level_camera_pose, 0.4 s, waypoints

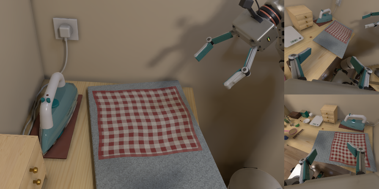R 217 472 675, -66 68 -32, -48 -5 88, 117. L 199 477 259, -33 65 68, 85 -11 51, 144. Camera 768, 4 64 76, 100 -6 0
R554618419434568468452495588117 L550619315467565568585489551144

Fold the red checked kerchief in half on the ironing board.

R544634437426567490484496599080
